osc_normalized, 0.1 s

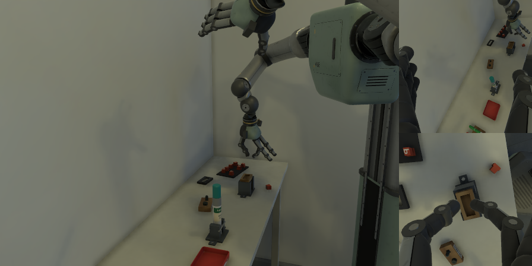R 276 -391 168, -8 -19 -98, -80 60 -5, 13, tips 0 -17 144, 23 101 131, 0 14 146, -23 100 132. L 449 204 654, 22 -88 -41, -90 -3 -43, 126, tips 0 76 145, 23 -74 147, 0 -74 147, -23 -74 147. Base. Camera 590 1037 636, -6 -97 -25, -100 7 -3

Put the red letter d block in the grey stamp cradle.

[-0.049, 0.011, -0.048, 0.016, -0.020, -0.108, 0.59, 0.000, 0.000, 0.000, 0.000, 0.000, 0.000, 0.000, 0.000, 0.000, 0.000, 0.000, 0.000, 0.000, 0.000, 0.000, 0.000, 0.000, 0.000, -1.00, 0.000, 0.000, 0.000, 0.000, 0.000, 0.000, 0.000, 0.000, 0.000, 0.000, 0.000, 0.000, 0.000, 0.000, 0.000]
